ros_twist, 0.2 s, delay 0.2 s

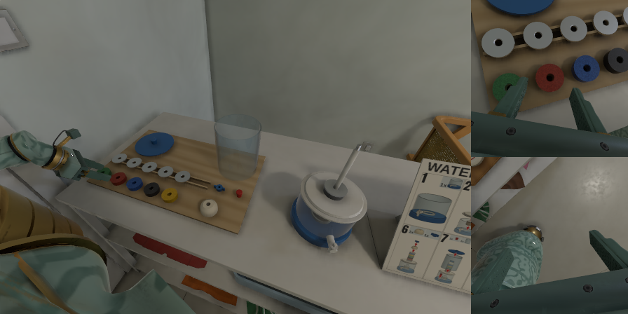R 296 -386 736, 0 0 -100, -13 -99 0, 110. L 246 686 854, 55 -9 -83, -17 -98 -1, 61. Base. Head 36 42. Camera 150 49 1336, 60 44 -67, 59 -81 0

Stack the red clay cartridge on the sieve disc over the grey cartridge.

right_twist: {linear: {x: 0.000, y: 0.000, z: 0.000}, angular: {x: 0.00, y: 0.00, z: 0.00}}
right_gripper: {position: 0.110}
left_twist: {linear: {x: 0.047, y: -0.009, z: -0.079}, angular: {x: 0.00, y: 0.00, z: 0.02}}
left_gripper: {position: 0.061}
cmd_vel: {linear: {x: 0.000, y: 0.000}, angular: {z: 0.00}}
head: {pan: 0.00, tilt: 0.00}
